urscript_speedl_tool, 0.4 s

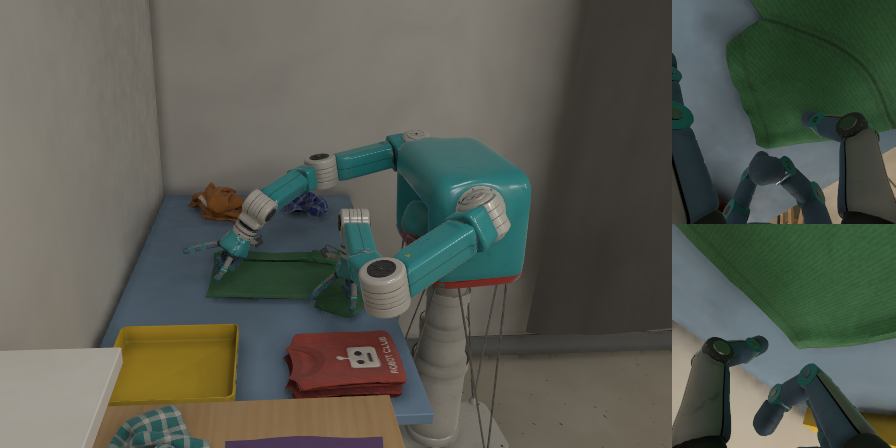R -282 728 1392, -52 85 -10, 15 -2 -99, 43, tips 0 -28 123, -17 0 79, 0 28 124, -98 0 106. L 67 754 1315, 1 100 0, -11 0 99, 46, tips 0 30 123, 99 0 106, 0 -29 123, 17 0 79. Base. Camera 786, 2 38 92, 100 -4 0

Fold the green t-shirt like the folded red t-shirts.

speedl(in_tool([0.041, -0.009, 0.073, 0.02, 0.07, 0.04]), a=5) # right
rq_move(168) # right
set_thumb([0.000, 0.000, 0.000]) # right
set_index([0.000, 0.000, 0.000]) # right
set_middle([0.000, 0.000, 0.000]) # right
set_ring([0.000, 0.000, 0.000]) # right
speedl(in_tool([0.000, 0.000, 0.038, 0.00, 0.00, 0.00]), a=5) # left
rq_move(162) # left
set_thumb([0.000, 0.000, 0.000]) # left
set_index([0.000, 0.000, 0.000]) # left
set_middle([0.000, 0.000, 0.000]) # left
set_ring([0.000, 0.000, 0.000]) # left
set_base([0.000, 0.000, 0.000])
